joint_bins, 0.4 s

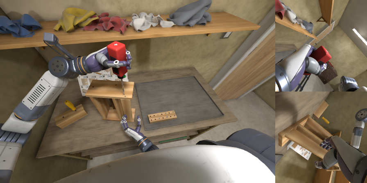R joints -39 3 -26 116 -6 10 -98, 366 -42 165, 97 -23 0, 23 97 0, 61, tips 15 9 124, 21 85 126, 4 85 126, -12 85 122, -28 88 109. L joints 52 34 -46 115 129 -40 35, 392 -47 550, -70 -71 5, -71 69 -12, 9, tips 21 -31 122, 20 -59 123, 7 -50 122, -15 -50 115, -29 -62 110. Torso joints 872. Base. Head -14 52. Camera 124 -17 737, 60 -15 -79, -24 -97 0

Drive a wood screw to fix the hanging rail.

137 112 126 116 123 126 123 161 128 128 128 128 128 128 128 128 128 128 128 128 128 128 128 128 128 129 128 129 127 127 0 128 128 128 128 128 128 128 128 128 128 128 128 128 128 128 128 128 128 128 128 128
